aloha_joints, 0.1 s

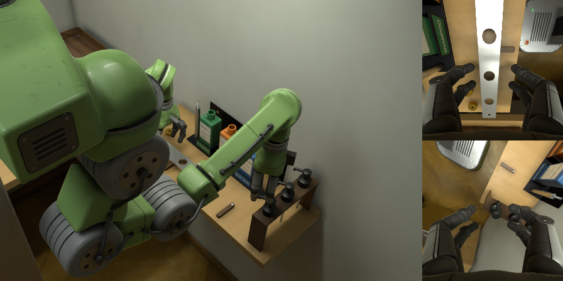R joints 4 -31 88 56 118 150 85, 450 -220 229, 0 0 -100, 87 50 0, 56, tips 18 -36 146, 18 36 146, -18 36 146, -18 -36 146. L joints 1 -12 44 65 143 119 139, 473 186 57, 0 -6 -100, -100 1 0, 64, tips 18 40 147, 18 -40 146, -18 -40 147, -18 40 147. Torso joints 830. Base. Camera -161 -617 1089, 51 49 -71, 73 -69 5
[0.011, -0.214, 0.769, 1.133, 2.500, 2.077, 2.419, 0.51, 0.018, 0.040, 0.147, 0.018, -0.040, 0.146, -0.018, -0.040, 0.147, -0.018, 0.040, 0.147, 0.063, -0.539, 1.539, 0.983, 2.067, 2.614, 1.486, 0.45, 0.018, -0.036, 0.146, 0.018, 0.036, 0.146, -0.018, 0.036, 0.146, -0.018, -0.036, 0.146, 0.830, 0.000, 0.000, 0.000]

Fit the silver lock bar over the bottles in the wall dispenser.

[0.010, -0.214, 0.772, 1.131, 2.495, 2.086, 2.415, 0.51, 0.018, 0.040, 0.147, 0.018, -0.041, 0.146, -0.018, -0.041, 0.146, -0.018, 0.041, 0.146, 0.062, -0.538, 1.538, 0.983, 2.067, 2.614, 1.486, 0.45, 0.018, -0.036, 0.146, 0.018, 0.037, 0.146, -0.018, 0.036, 0.146, -0.018, -0.036, 0.146, 0.830, 0.000, 0.000, 0.000]
